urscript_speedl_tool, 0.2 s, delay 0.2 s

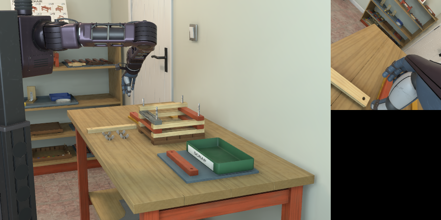R -172 370 1943, -1 100 1, -35 -2 94, 47, tips 12 9 105, 18 68 106, 3 69 106, -10 69 102, -23 71 92. Base. Camera 544, 0 23 97, 100 1 0

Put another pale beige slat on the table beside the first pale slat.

speedl(in_tool([-0.223, -0.079, 0.001, 0.00, 0.00, 0.00]), a=5)
rq_move(107)
set_thumb([0.000, 0.000, 0.000])
set_index([0.000, 0.000, 0.000])
set_middle([0.000, 0.000, 0.000])
set_ring([0.000, 0.000, 0.000])
set_little([0.000, 0.000, 0.000])
set_base([0.000, 0.000, 0.00])
